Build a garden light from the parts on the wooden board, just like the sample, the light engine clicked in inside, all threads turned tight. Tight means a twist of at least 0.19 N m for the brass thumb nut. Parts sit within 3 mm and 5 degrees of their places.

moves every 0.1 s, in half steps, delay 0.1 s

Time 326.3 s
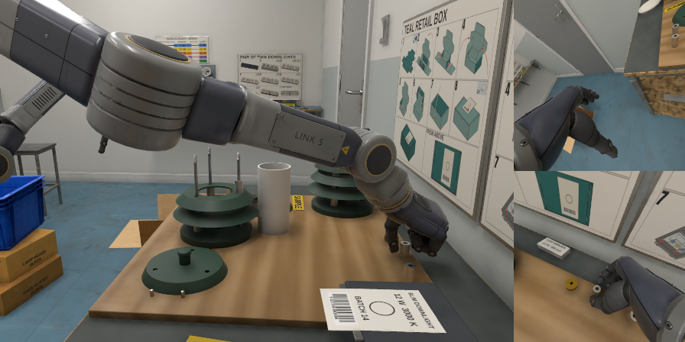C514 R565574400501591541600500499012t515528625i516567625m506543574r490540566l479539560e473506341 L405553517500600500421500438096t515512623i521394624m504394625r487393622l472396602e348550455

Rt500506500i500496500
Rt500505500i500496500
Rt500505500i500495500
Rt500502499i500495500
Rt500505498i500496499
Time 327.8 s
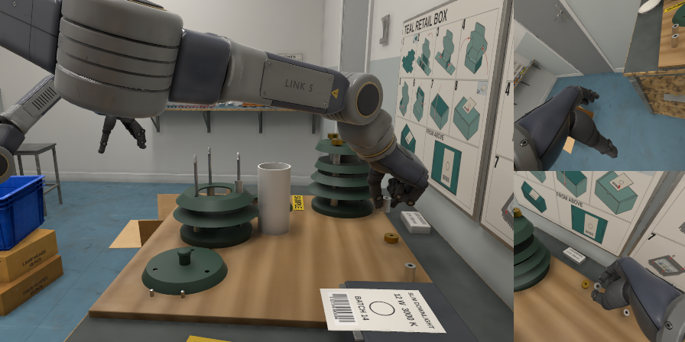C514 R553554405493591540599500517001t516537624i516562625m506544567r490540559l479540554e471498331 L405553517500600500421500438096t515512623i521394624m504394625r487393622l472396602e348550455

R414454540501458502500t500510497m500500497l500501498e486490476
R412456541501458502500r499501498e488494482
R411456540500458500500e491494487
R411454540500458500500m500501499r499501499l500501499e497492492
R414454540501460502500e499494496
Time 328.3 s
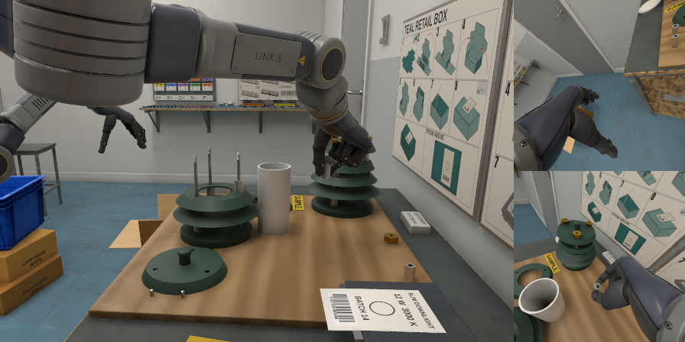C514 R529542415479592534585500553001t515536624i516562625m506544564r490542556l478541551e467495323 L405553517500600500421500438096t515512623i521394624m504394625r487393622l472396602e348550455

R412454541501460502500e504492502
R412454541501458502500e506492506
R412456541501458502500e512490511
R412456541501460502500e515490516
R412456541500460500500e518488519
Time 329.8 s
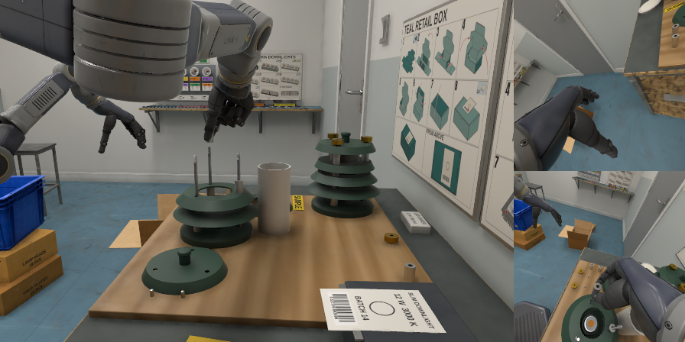C514 R477531437460591508519500598002t515536624i516562625m506545563r490542556l478542551e473495333 L405553517500600500421500438096t515512623i521394624m504394625r487393622l472396602e349550455

R498500501
hold
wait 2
R497498495
R496500493
R497500495
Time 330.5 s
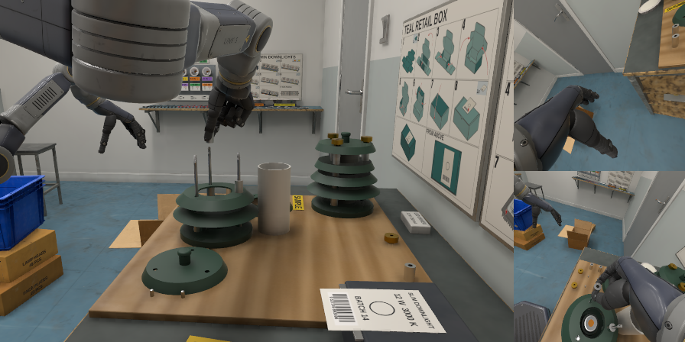C514 R477531436460591508520500598002t515536624i516562625m506545563r490542556l478542551e473495333 L405553517500600500421500438096t515512623i521394624m504394625r487393622l472396602e348550455

hold
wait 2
R497502499
R497506499
R497508499
R498508501
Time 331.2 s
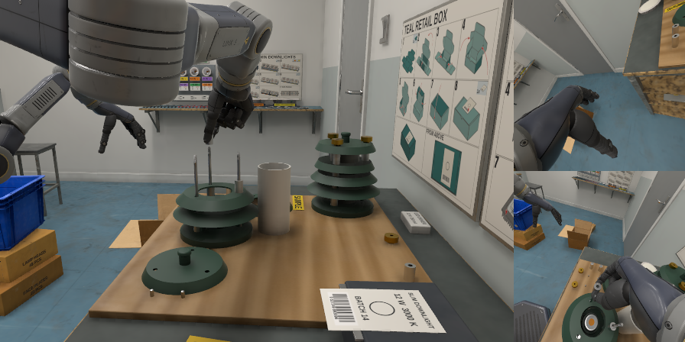C514 R477532436460591508520500598002t515536624i516562625m506545563r490542556l478542551e473496332 L405553517500600500421500438096t515512623i521394624m504394625r487393622l472396602e348550455

R498508501
R497508499
R497510499
R497508499
R497504499
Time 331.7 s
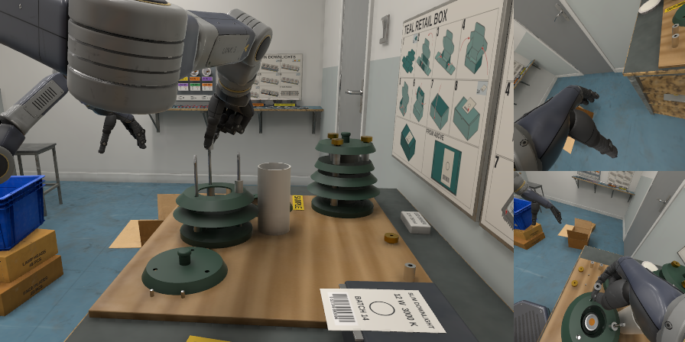C514 R477535436460591508520500598002t515536624i516562625m506545563r490542556l478542551e472497332 L405553517500600500421500438096t515512623i521394624m504394625r487393622l472396602e348550455

R497502499
hold
R499500498
hold
hold
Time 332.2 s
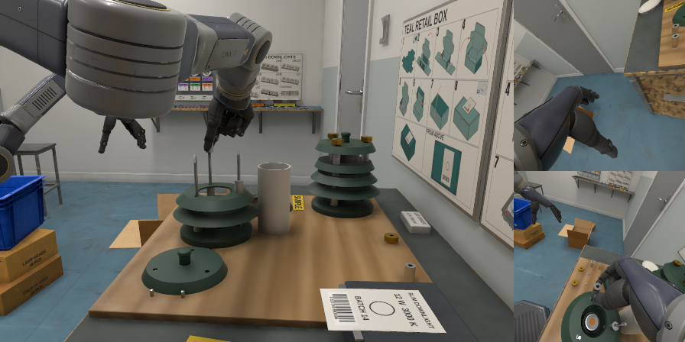C514 R477536436460591508520500598002t515536624i516562625m506545563r490542556l478542551e472498332 L405553517500600500421500438096t515512623i521394624m504394625r487393622l472396602e348550455

hold
R497518499t502516494i503483494r500501500e500500500
R497540499t502521492i503479492
R497556499
R499562498i504479491
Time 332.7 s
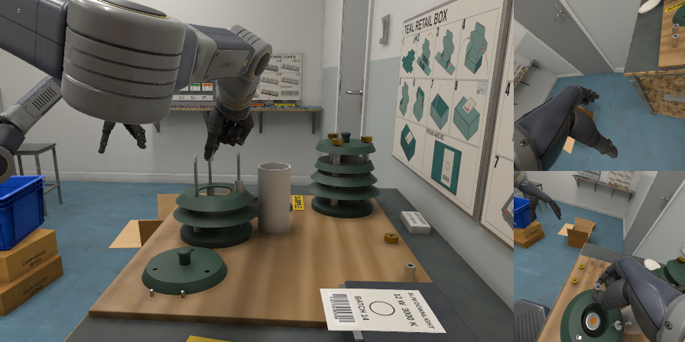C514 R477542436460591508520500598001t515537624i515561625m506545563r490543556l478542551e472499332 L405553517500600500421500438096t515512623i521394624m504394625r487393622l472396602e348550455

R499552498
R497538499
R497520499
hold
R499500498
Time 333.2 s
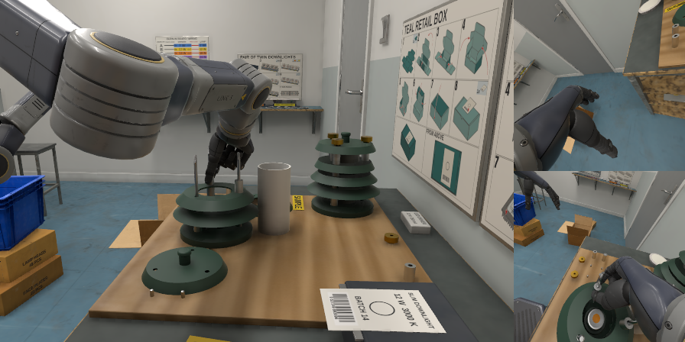C514 R477552436460591508520500598001t515537624i516561625m506545563r490543556l478542551e469506333 L405553517500600500421500438096t515512623i521394624m504394625r487393622l472396602e348550455

hold
hold
hold
Rt502516494i503484494
Rt501506498i501494498
Rt500499500i500501500
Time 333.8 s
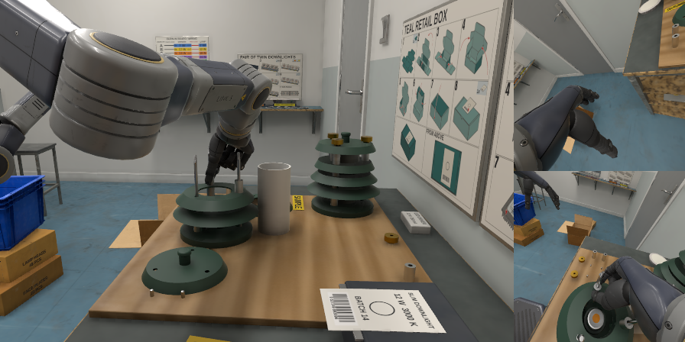C514 R477553436460591508520500598001t515537624i516561625m506545563r490543556l478542551e469506333 L405553517500600500421500438096t515512623i521394624m504394625r487393622l472396602e348550455

Rt500498500i499502500
Rt500497500i500503500
Rt500496500i500503500
Rt500491500i500506500m500498503r500498503l501498502
Ri499504500m500498507r500498506l500499503
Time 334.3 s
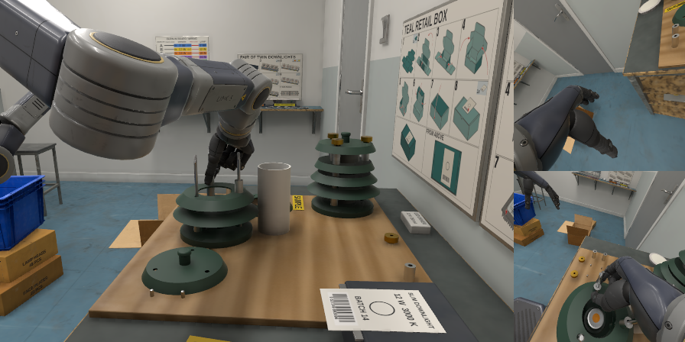C514 R477553436460591508520500598007t515533624i516565625m506545563r490543556l478542551e469506333 L405553517500600500421500438096t515512623i521394624m504394625r487393622l472396602e348550455

Ri499502500m500499509r500500505l500499504
Rr500500503l500499503
R498496501m500501504r500500502l501497504
R497476499r500500502l501498503e509482499
R497452499m500500502r500500502l501500504e513470498
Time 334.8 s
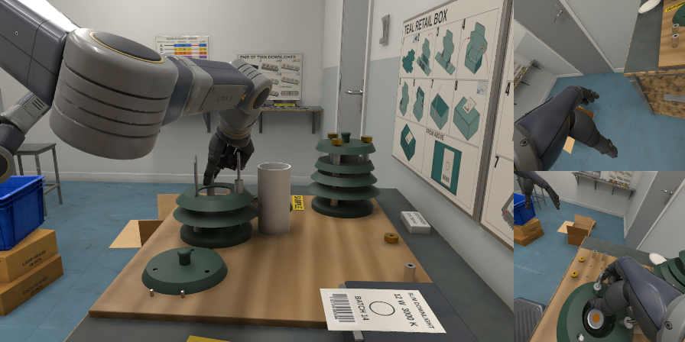C514 R477552436460591508520500598015t515526624i515569625m506543572r490541562l478539556e469506333 L405553517500600500421500438096t515512623i521394624m504394625r487393622l472396602e349550455

R497426499r500500502l500500502e515462497
R501408497m500500501l500500501e515458497
R517412486500508500500r500499501e509456489
R536432471500518500500r500499501e498460475
R558470454501526502500
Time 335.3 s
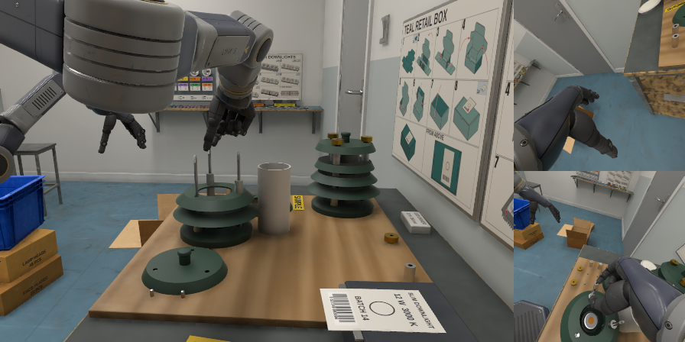C514 R479533435461592509522500598015t515525624i515569625m506543574r490541565l478539559e472495331 L405553517500600500421500438096t515512623i521394624m504394625r487393622l472396602e348550455

R573506444501532502500r500500501
R580524440500534500500
R580528440498534501500e474510472
R578530441500534500500e480502477
R577530442499536498500
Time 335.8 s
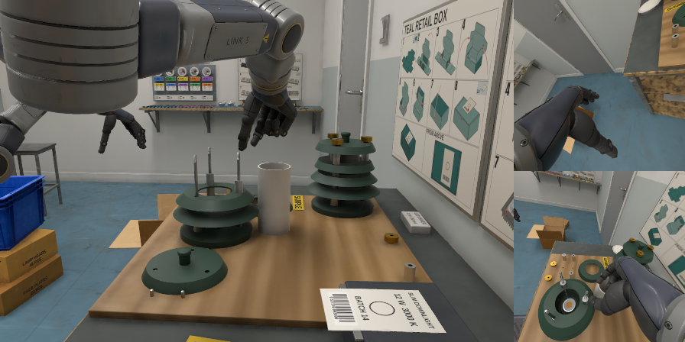C514 R499533421464591521550500587015t515525624i515569625m506543574r490540566l478539559e465496321 L405553517500600500421500438096t515512623i521394624m504394625r487393622l472396602e348550455

R577530442499536498500
R578528441500534500500
R578528441499534498500e492506496
R578528444499536498500e496502498
R577528442499536498500e501504502
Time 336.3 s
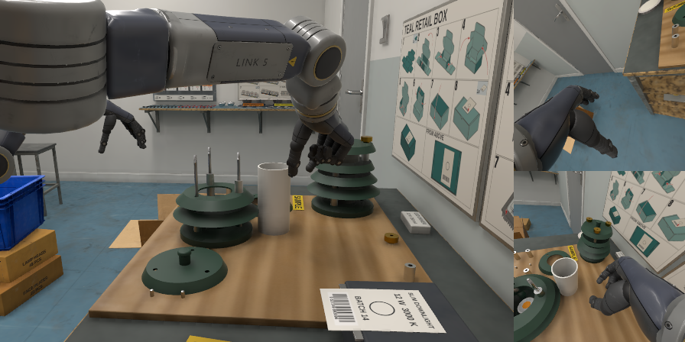C514 R522542405473591531575500566015t515525624i515569625m506543574r490540566l478539559e461498318 L405552517500600500421500438096t515512623i521394624m504394625r487393622l472396602e348550455

R577530442499534498500e503504505
R577530442499534498500e509504511
R576528445500536500500e512504514
R575530446500536500500e515506519
R571538448499532498500e517508525
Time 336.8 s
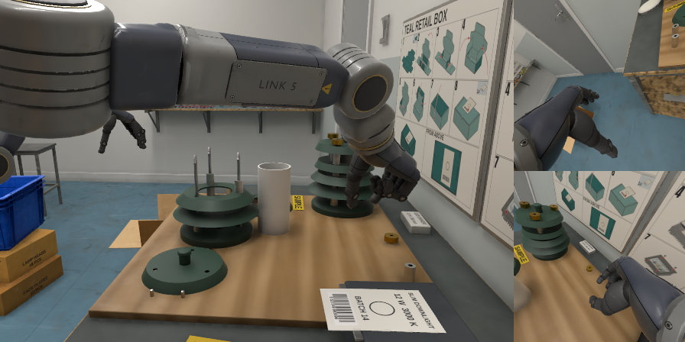C514 R545550390484591538593501537015t515525624i515569625m506543574r490540566l478539559e462500319 L405553517500600500421500438096t515512623i521394624m504394625r487393622l472396602e349550455

R558554457499526498500
R541566471499520498500
R519560485
R503544498
R497522502
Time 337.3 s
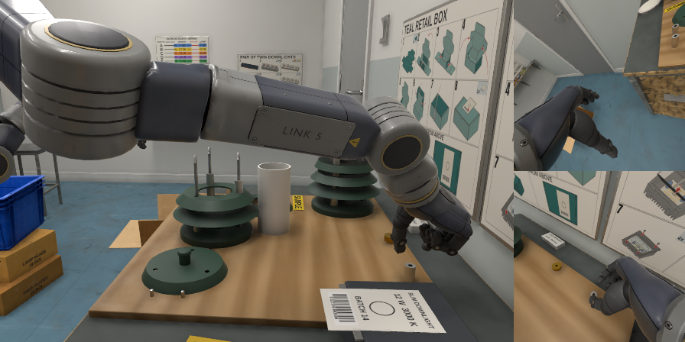C514 R560565379492591540599501516015t515525624i515569625m506543574r490540566l478539559e465505327 L405553517500600500421500438096t515512623i521394624m504394625r487393622l472396602e348550455

R497506502
R497500499
hold
hold
hold
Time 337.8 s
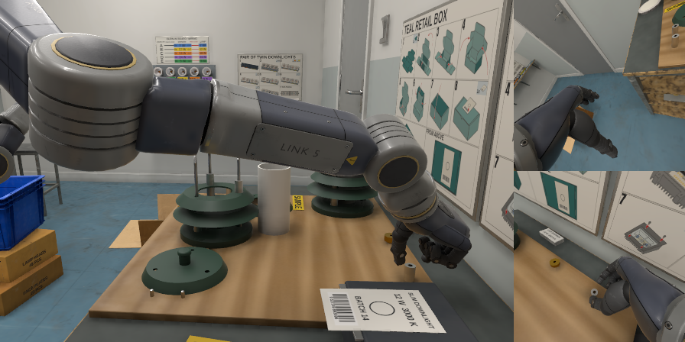C514 R560569379493591540599500516015t515525624i515569625m506543574r490540566l478539559e465507329 L405553517500600500421500438096t515512623i521394624m504394625r487393622l472396602e348550455

hold
hold
R497496502
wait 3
R498508501
R497520502499502498500
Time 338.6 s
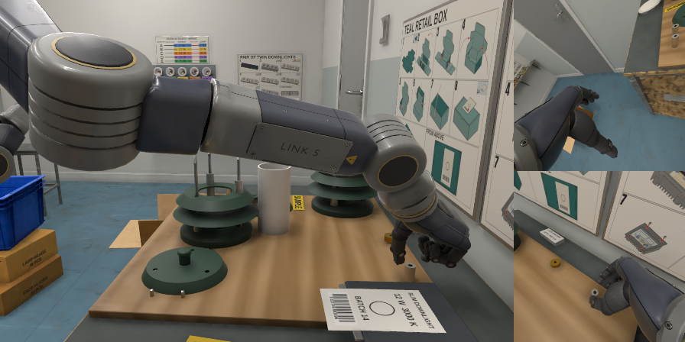C514 R560569380493591540599500516015t515525624i515569625m506543574r490540566l478539559e465507328 L405553517500600500421500438096t515512623i521394624m504394625r487393622l472396602e348550455

R497522502
R498518501
R498510501
hold
R497498499
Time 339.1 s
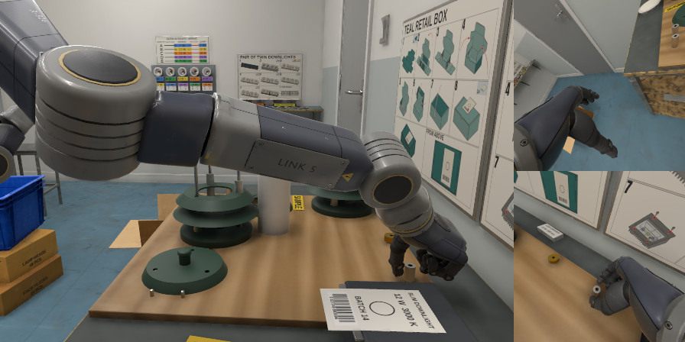C514 R560574380494592540599500516015t515525624i515569625m506543574r490540566l478539559e465510331 L405553517500600500421500438096t515512623i521394624m504394625r487393622l472396602e348550455

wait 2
Rt500505500i500496500
hold
Ri500496500
Rt500504500i500496500
Rt500504500i500496500
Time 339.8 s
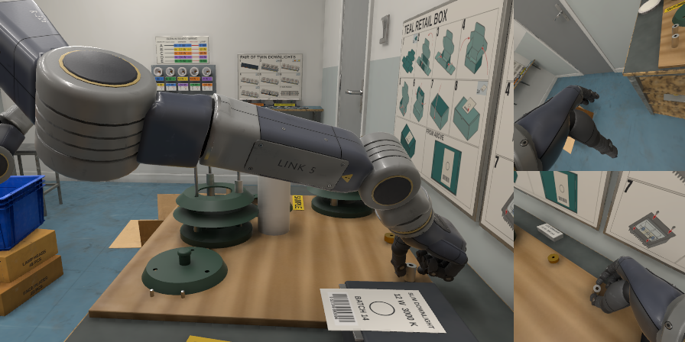C514 R560574380494592540599500516009t515530624i515565625m506543574r490540566l478539559e465510331 L405553517500600500421500438096t515512623i521394624m504394625r487393622l472396602e348550455

Rt500504500i500496500
Rt500504500i501495500
Rt499500500i500499500
Rt500504499i500496499m500500499r500500499
Rt501509497i501492497m500500497r500500497l501501498
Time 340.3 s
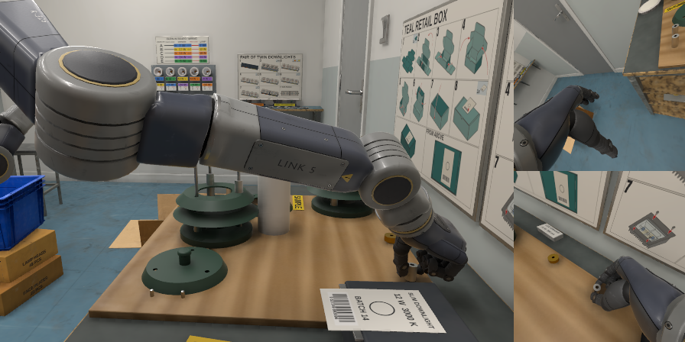C514 R560574380494592540599500516005t515532625i516561626m506543574r490540566l478539559e465510331 L405553517500600500421500438096t515512623i521394624m504394625r487393622l472396602e348550455

Rt502512496i502490496
Rt501511496m500500497r500500497l501501497
R497486499t500511497i501490497m500500497r500500497e503488493
R497462499m500500497l500500498e503478483
R486436504500498500500m500500497r500500497l500500498e497470471
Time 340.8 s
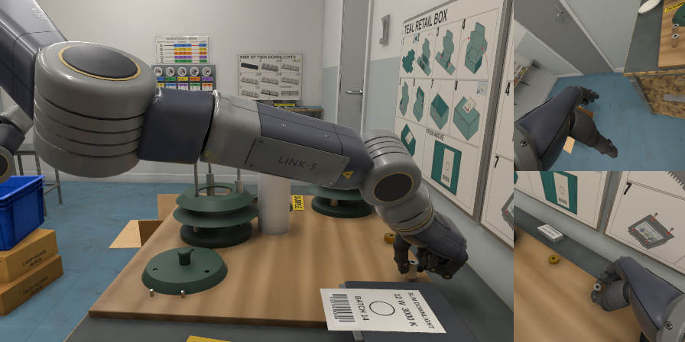C514 R560572380494592540599500515002t516535624i516560625m506544570r490540562l479540556e465509330 L405553517500600500421500438096t515512623i521394624m504394625r487393622l472396602e348550455

R468420514500496500500m500500497l500500498e490462459
R446422524500494500500e481462453
R424438534500492500500m500500497r500501497l500501498e470468451
R412450537500490500500e467474454
R407456540501488502500m500500497l500501498e466478460
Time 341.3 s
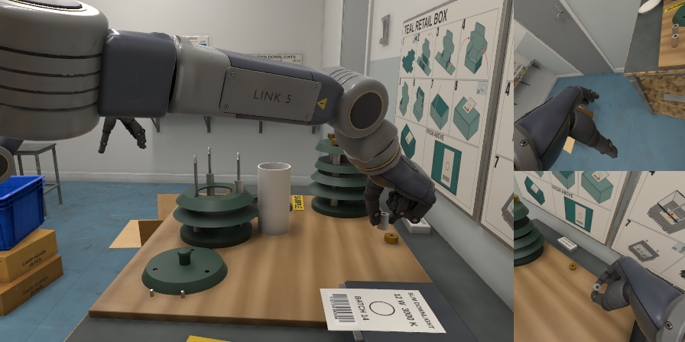C514 R546554386492592539598499520002t515535624i516560625m507544566r490541558l478540553e460500318 L405553517500600500421500438096t515512623i521394624m504394625r487393622l472396602e348550455

R408460542501488502500e471478467
R408460542501488502500m500501498r500501499l500501499
R405460541501488502500
R407458540500488500500
R407458540500488500500e485478484
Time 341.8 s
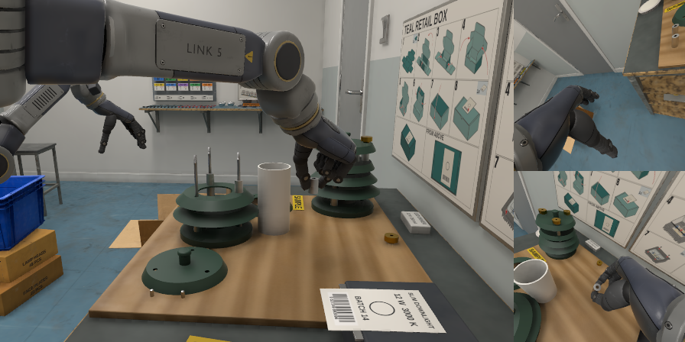C514 R521543396488591539595500530003t515535624i516560625m507545563r490542556l478542551e452494308 L405553517500600500421500438096t515512623i521394624m504394625r487393622l472396602e348550455

R408458542501490502500e488478486
R408460542501490502500e493480490
R408460542500488500500
R407460540500488500500
R407460540500488500500
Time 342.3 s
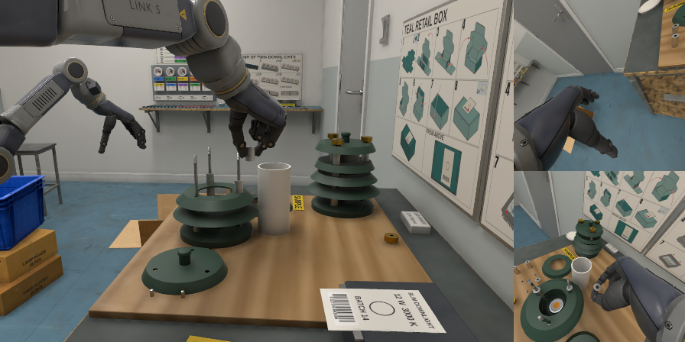C514 R495532407484592537592499540003t515535624i516560625m507545563r490542556l478542551e449489305 L405553517500600500421500438096t515512623i521394624m504394625r487393622l472396602e349550456

R408466539500488500500e515484509
R411476540501490502500e522486512
R432498531501492502500e519506514
R465522516
R489528505
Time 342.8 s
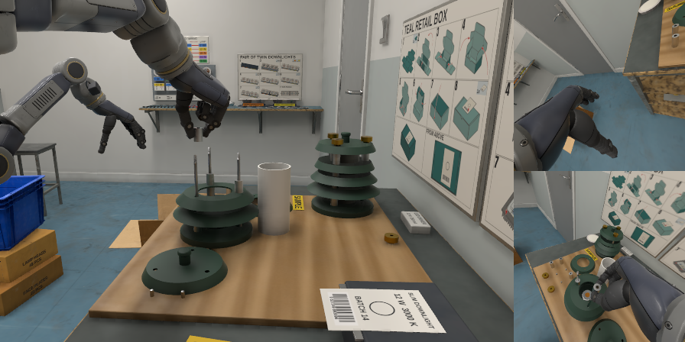C514 R474527417481591536588499548003t515535624i516560625m507545563r490542556l478542551e452487307 L405553517500600500421500438096t515512623i521394624m504394625r487393622l472396602e349550455

R497516499
R499504498
hold
R497500499
hold
hold
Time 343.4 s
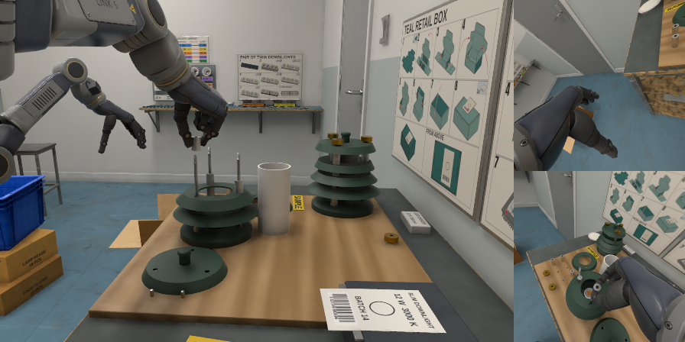C514 R473531417481591536588500548003t515535624i516560625m507545563r490542556l478542551e452491307 L405553517500600500421500438096t515512623i521394624m504394625r487393622l472396602e349550456

hold
hold
hold
R499500498
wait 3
R494500499
R492500498
R493500497
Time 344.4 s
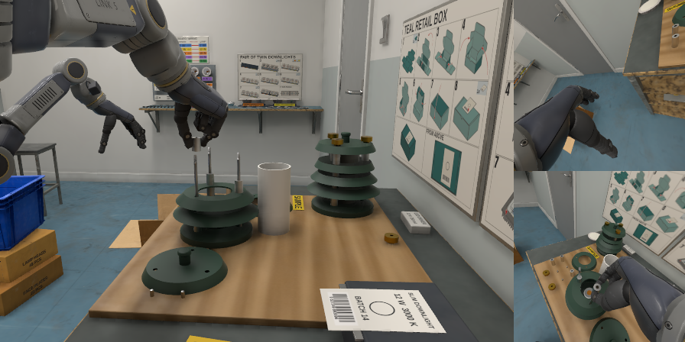C514 R473531417481591536588500548003t515535624i516560625m507545563r490542556l478542551e451491307 L405553517500600500421500438096t515512623i521394624m504394625r487393622l472396602e349550456

hold
R497498499
hold
hold
R497502499
R498504501
